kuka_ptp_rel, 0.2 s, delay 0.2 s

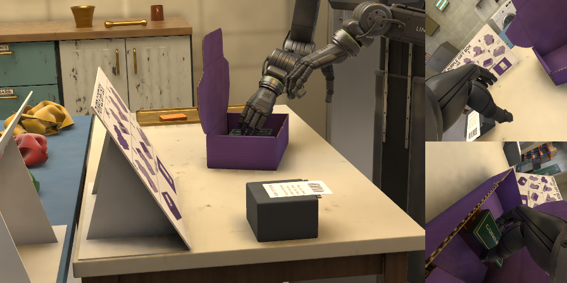R joints 1 12 -43 107 -13 -61 -6, 422 -26 46, 32 -30 -90, 69 73 0, 52, tips 13 1 105, 17 65 106, 4 66 105, -11 61 102, -23 63 91. L joints 2 52 -6 118 53 -57 1, 483 282 201, 15 -7 -99, -89 42 -17, 70, tips 12 2 104, 17 -81 105, 3 -81 106, -10 -81 102, -23 -81 89. Torso joints 766. Base. Camera 1402 1439 497, -49 -83 -26, -86 51 -3

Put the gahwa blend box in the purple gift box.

R: GRIP(58.0)
R: SET_thumb({thumb_x -0.1, thumb_y -3.3, thumb_z -0.1})
R: SET_index({index_x 0.2, index_y 1.9, index_z 0.3})
R: SET_middle({middle_x 0.0, middle_y 3.0, middle_z 0.1})
R: SET_ring({ring_x 0.6, ring_y 2.0, ring_z -0.3})
R: SET_little({little_x 0.0, little_y 2.4, little_z 0.0})
L: PTP_REL {A1 0.05, A2 -0.02, A3 -0.03, A4 -0.06, A5 0.01, A6 -0.01, A7 -0.03}
